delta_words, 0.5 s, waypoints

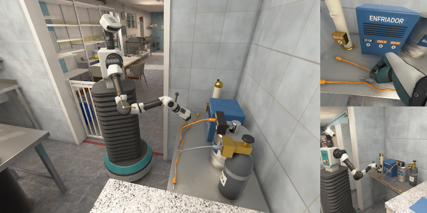R 202 620 933, 23 85 47, 90 1 -44, 0, tips 14 41 124, 17 50 125, 6 43 72, -10 40 64, -21 39 58. Base. Camera 711, 0 49 87, 100 1 0

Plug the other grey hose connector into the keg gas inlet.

R down 14 away 2 tipaway 0 open 7t501486500i499517501m500500502r500500500l501500501 B500500500
